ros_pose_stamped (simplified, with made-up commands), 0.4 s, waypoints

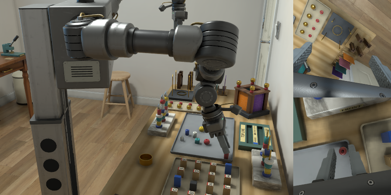R 528 -250 49, 38 -14 -91, -34 -94 0, 25. L 447 380 334, 0 0 -100, 0 100 0, 110. Camera 200 -1146 592, 6 93 -36, 100 -6 0
right_pose: {position: {x: 0.5281, y: -0.2497, z: 0.0487}, orientation: {x: 0.963, y: -0.168, z: 0.206, w: 0.038}}
right_gripper: {position: 0.0247}
left_pose: {position: {x: 0.4468, y: 0.3802, z: 0.3336}, orientation: {x: 0.001, y: 1.000, z: 0.000, w: 0.000}}
left_gripper: {position: 0.1100}

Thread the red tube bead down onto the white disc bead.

right_pose: {position: {x: 0.5281, y: -0.2497, z: 0.0287}, orientation: {x: 0.963, y: -0.168, z: 0.206, w: 0.037}}
left_pose: {position: {x: 0.4470, y: 0.3800, z: 0.3336}, orientation: {x: 0.001, y: 1.000, z: 0.000, w: 0.000}}
